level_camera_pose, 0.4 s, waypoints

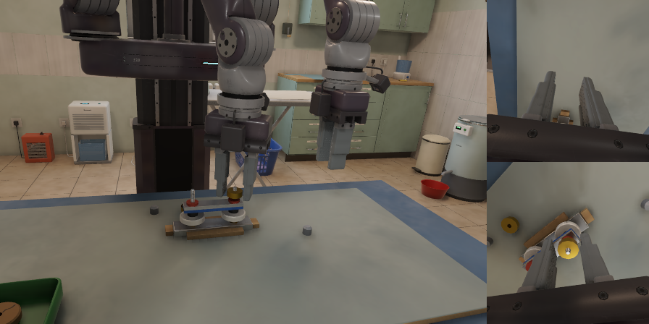R 0 228 498, -1 100 0, 98 1 -21, 33. L 166 187 563, 0 100 0, 27 0 -96, 33. Base. Camera 308, 2 34 94, 100 -6 0
R500557374499600500598501479033 L541547391500600500527500404033 B500500500

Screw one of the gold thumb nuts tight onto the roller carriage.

R500557374499600500572500570033
